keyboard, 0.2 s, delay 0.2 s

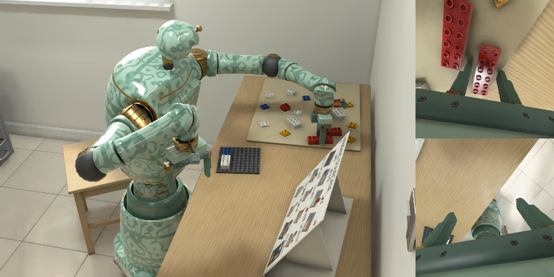R -97 910 1151, 1 100 0, -85 1 -53, 110. L 385 1111 1641, 0 100 1, 1 1 -100, 46. Base. Camera 1144, -3 56 83, 100 5 0

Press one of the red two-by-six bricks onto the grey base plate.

L> x26
